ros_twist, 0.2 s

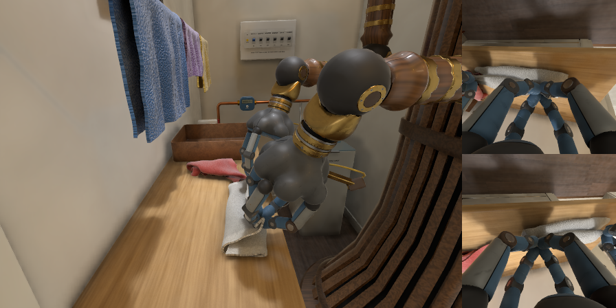R 489 70 921, 36 28 -89, 58 68 45, 5, tips 0 -14 176, 9 -1 173, 0 11 174, -12 2 175. L 489 249 921, 36 -28 -89, -58 68 -44, 3, tips 0 14 177, 10 2 174, -1 -8 174, -14 -3 176. Base. Camera 534 632 1202, 3 -93 -36, -100 -2 -3

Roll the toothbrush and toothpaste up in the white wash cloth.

right_twist: {linear: {x: -0.016, y: 0.000, z: -0.006}, angular: {x: -0.04, y: -0.05, z: 0.00}}
right_gripper: {position: 0.000}
right_thumb: {thumb_x: 0.000, thumb_y: 0.000, thumb_z: 0.000}
right_index: {index_x: 0.000, index_y: 0.000, index_z: 0.000}
right_middle: {middle_x: 0.000, middle_y: 0.000, middle_z: 0.000}
right_ring: {ring_x: 0.000, ring_y: 0.000, ring_z: 0.000}
left_twist: {linear: {x: -0.016, y: 0.002, z: -0.004}, angular: {x: 0.03, y: -0.05, z: 0.04}}
left_gripper: {position: 0.000}
left_thumb: {thumb_x: 0.000, thumb_y: 0.000, thumb_z: 0.000}
left_index: {index_x: 0.000, index_y: 0.000, index_z: 0.000}
left_middle: {middle_x: 0.000, middle_y: 0.000, middle_z: 0.000}
left_ring: {ring_x: 0.000, ring_y: 0.000, ring_z: 0.000}
cmd_vel: {linear: {x: 0.000, y: 0.000}, angular: {z: 0.00}}
